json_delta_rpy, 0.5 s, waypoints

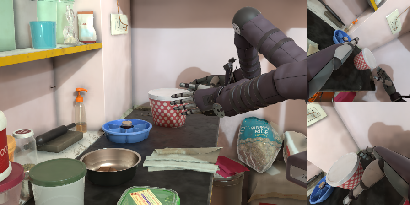R 51 -796 147, 90 -12 -42, -13 -99 0, 114, tips 15 -36 131, 21 119 135, 4 119 134, -12 120 130, -29 121 112. L 193 -570 194, -66 -74 -13, -74 62 24, 32, tips 61 -118 83, 27 -159 110, 4 -171 117, -19 -161 111, -41 -137 96. Camera 995 347 439, -52 -82 -23, -85 53 0

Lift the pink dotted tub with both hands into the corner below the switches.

{"right": {"position": {"x": 33.1, "y": -21.6, "z": -70.1}, "rotation": {"roll": 0.1, "pitch": -0.1, "yaw": -14.4}, "thumb": {"thumb_x": 0.0, "thumb_y": 1.0, "thumb_z": -0.4}, "index": {"index_x": 0.0, "index_y": 0.0, "index_z": -0.2}, "middle": {"middle_x": 0.0, "middle_y": 0.4, "middle_z": 0.2}, "ring": {"ring_x": -0.1, "ring_y": 0.4, "ring_z": -0.4}, "little": {"little_x": -0.1, "little_y": 0.3, "little_z": 0.2}}, "left": {"grip": 0.27, "thumb": {"thumb_x": 0.0, "thumb_y": 0.0, "thumb_z": -0.1}, "index": {"index_x": -0.1, "index_y": 0.0, "index_z": 0.1}, "middle": {"middle_x": 0.5, "middle_y": 0.5, "middle_z": 0.4}, "ring": {"ring_x": 0.1, "ring_y": 0.7, "ring_z": 0.4}}}
